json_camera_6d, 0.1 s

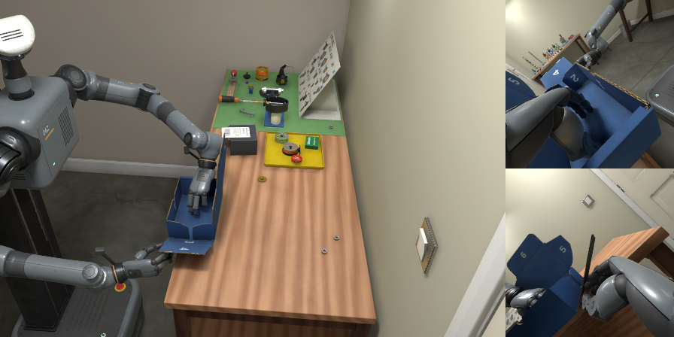R -284 248 1444, 50 -50 71, 86 22 -45, 10, tips 18 38 119, 25 65 123, 6 64 121, -13 40 64. L -190 126 1599, -2 80 60, 24 -57 78, 62, tips 17 -7 124, 27 -86 125, 6 -86 125, -13 -41 66. Base. Camera 1893, 3 -80 -61
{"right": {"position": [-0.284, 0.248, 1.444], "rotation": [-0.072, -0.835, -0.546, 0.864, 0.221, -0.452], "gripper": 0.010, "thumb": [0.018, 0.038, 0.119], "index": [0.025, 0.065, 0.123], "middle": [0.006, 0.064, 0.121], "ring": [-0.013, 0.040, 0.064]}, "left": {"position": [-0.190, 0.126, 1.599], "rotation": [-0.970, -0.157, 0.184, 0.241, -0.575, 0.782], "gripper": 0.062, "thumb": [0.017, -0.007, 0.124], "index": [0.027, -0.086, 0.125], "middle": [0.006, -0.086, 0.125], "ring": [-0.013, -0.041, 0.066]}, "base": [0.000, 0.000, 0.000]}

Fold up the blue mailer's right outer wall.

{"right": {"position": [-0.279, 0.237, 1.435], "rotation": [-0.131, -0.900, -0.416, 0.878, 0.090, -0.470], "gripper": 0.035, "thumb": [0.017, 0.021, 0.124], "index": [0.026, 0.074, 0.125], "middle": [0.006, 0.072, 0.125], "ring": [-0.013, 0.040, 0.067]}, "left": {"position": [-0.192, 0.138, 1.611], "rotation": [-0.969, -0.168, 0.178, 0.242, -0.542, 0.805], "gripper": 0.047, "thumb": [0.018, -0.013, 0.124], "index": [0.027, -0.086, 0.125], "middle": [0.006, -0.086, 0.125], "ring": [-0.013, -0.041, 0.066]}, "base": [0.000, 0.000, 0.000]}
